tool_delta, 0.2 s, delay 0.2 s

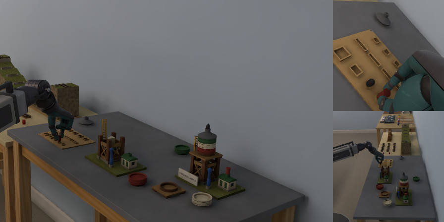R -365 646 1794, 0 100 0, 59 0 81, 0, tips 15 38 122, 16 61 122, 7 32 75, -8 28 67, -17 30 58. Base. Camera 678, 1 28 96, 100 -5 0

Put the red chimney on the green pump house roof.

R498500472500500500501t501508497i501493498m500500496r500500497l500500499 B500500500
